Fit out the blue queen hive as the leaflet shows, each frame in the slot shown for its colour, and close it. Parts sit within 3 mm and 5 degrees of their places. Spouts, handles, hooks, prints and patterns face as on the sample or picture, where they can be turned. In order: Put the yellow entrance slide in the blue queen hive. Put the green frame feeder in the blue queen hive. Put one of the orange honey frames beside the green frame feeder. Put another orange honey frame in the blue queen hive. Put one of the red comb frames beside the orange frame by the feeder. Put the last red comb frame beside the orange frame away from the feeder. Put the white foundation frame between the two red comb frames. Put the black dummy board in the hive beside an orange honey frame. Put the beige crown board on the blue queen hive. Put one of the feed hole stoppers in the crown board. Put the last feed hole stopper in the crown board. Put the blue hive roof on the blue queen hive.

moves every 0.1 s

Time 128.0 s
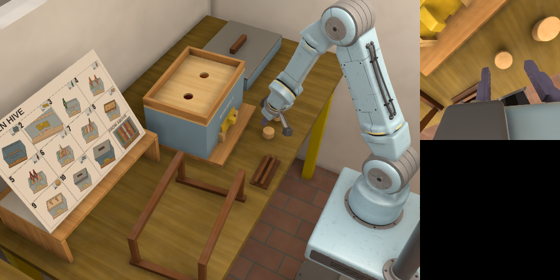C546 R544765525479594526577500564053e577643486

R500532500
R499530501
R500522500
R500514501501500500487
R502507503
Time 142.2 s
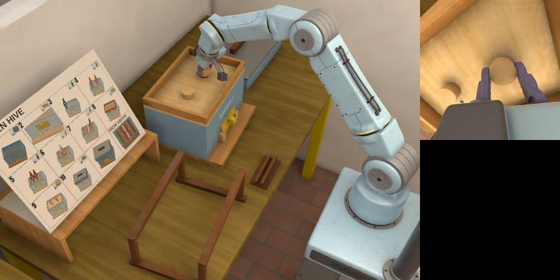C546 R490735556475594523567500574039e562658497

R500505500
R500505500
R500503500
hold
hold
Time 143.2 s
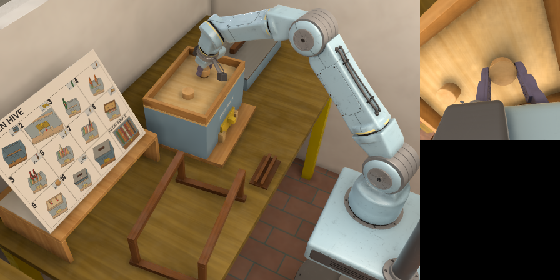C546 R490735556475594523567500574039e562658497

hold
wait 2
R501500500500500498500
R501501500
R500504499
R500505499
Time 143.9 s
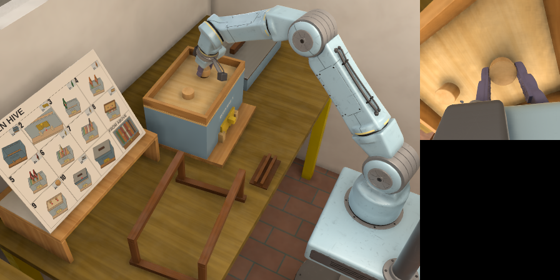C546 R490735556477595523567498574039e562658497

R499505500
R500505500
hold
hold
hold
R500498500
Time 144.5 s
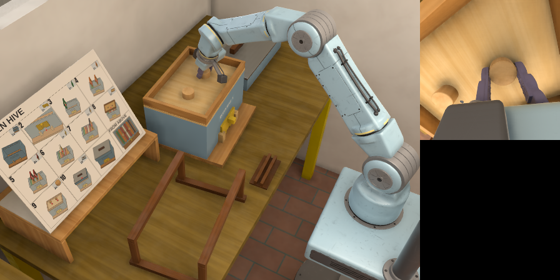C546 R490737556477595523567498574039e561659497

R500496500
R500494500
R500494500
hold
hold
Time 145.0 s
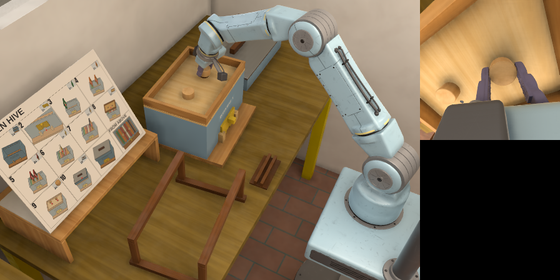C546 R490735556477595523567498574039e562658497

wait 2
R499500500499500499500
R499501501
R500504500500500499500
R500505500
R500506500
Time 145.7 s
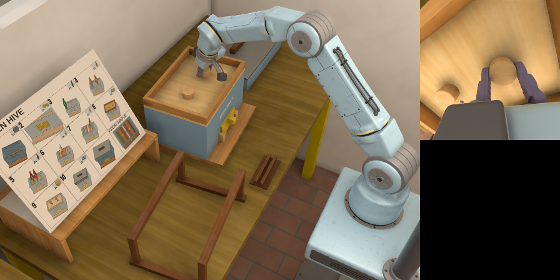C546 R490736556478595522567498574039e561659497

R500505500
hold
hold
R500501500499500500511
hold
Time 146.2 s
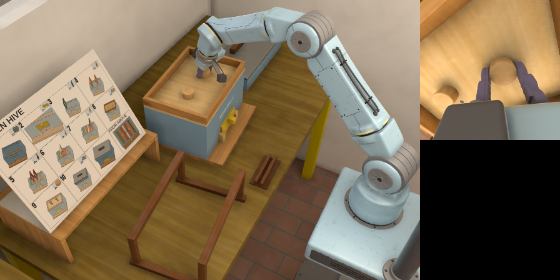C546 R490737556478595522567498574042e561660497

hold
hold
R500500500
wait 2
R499494498
R499486496
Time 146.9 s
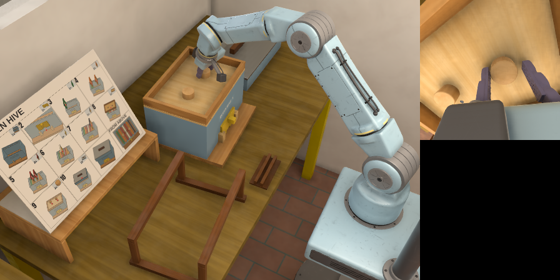C546 R490736555478595522567499574050e561659497

R501477496
R505471498501500500497
R511471506501501500500
R516477516501503500492
R523486529502505501500
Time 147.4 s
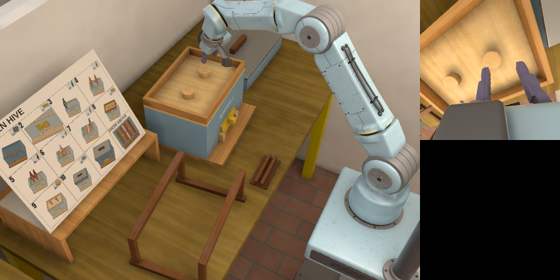C546 R495722559478595524569497572041e565654495

R527492536503507502493
R530498541503508502500
R530503543503508502494
R530509542502507502500
R530513541503507502494
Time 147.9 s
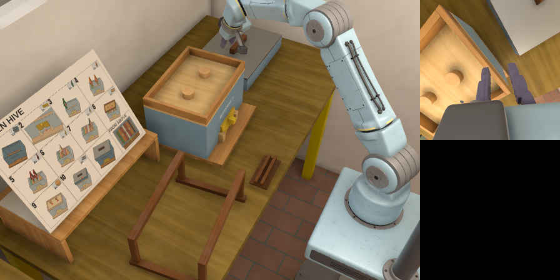C546 R510723579479593531578497563029e572656503

R530517540503507502500
R529519539503507503494
R528521539503507503500
R527522539503507502494
R527523538503507502500
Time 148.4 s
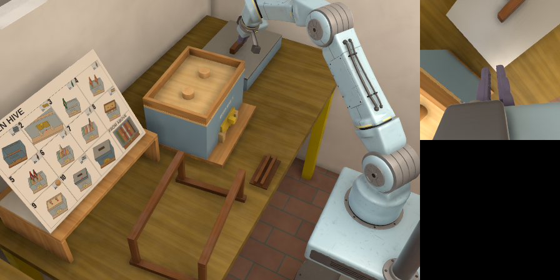C546 R528735603480590540586497550011e577663515

R527524538502507502497
R528524538502506502500
R527523537503506503500
R524521532503506503500
R519517526502505502495
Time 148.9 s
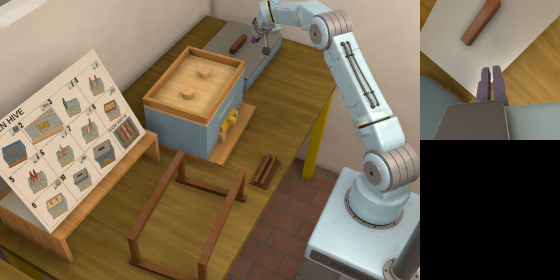C546 R542747622481587546592500540003e582675527

R514512519502503501500
R510507513502502500500
R504503505
R500501501
hold
hold
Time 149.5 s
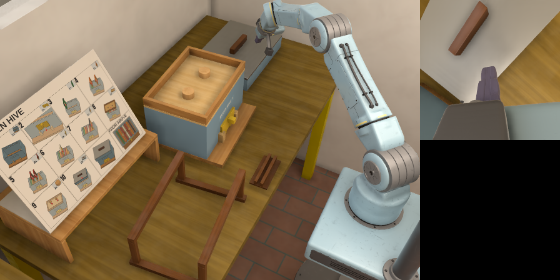C546 R545750627481586548593499538000e583680531

R499507501
R499514503
R498524505499500500500
R498529506
R498530505
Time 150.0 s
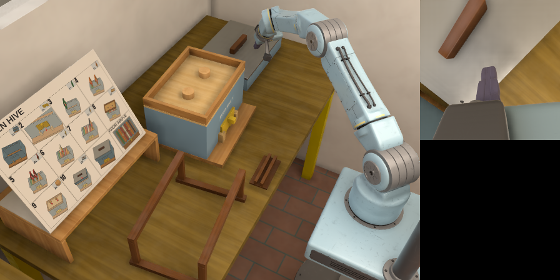C546 R544759629482586547593499538000e582687534

R498524503
R499517501
R500511500
R504508497
R508509493
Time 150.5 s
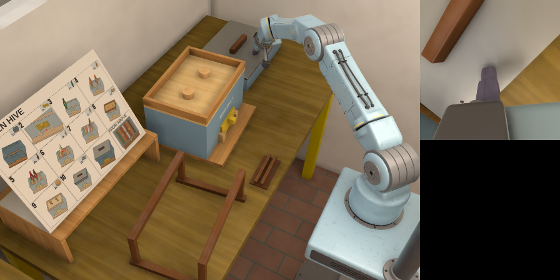C546 R544766629481586548592499538000e581690535

R515509487
R520509483
R523509480
R524509480
R524509480
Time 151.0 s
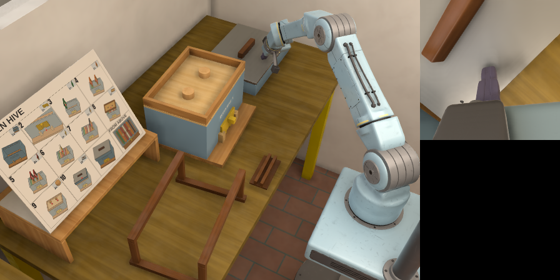C546 R553766621480585549593500538000e587679532

R524509480
R524509479
R525509479
R524509480
R522509481
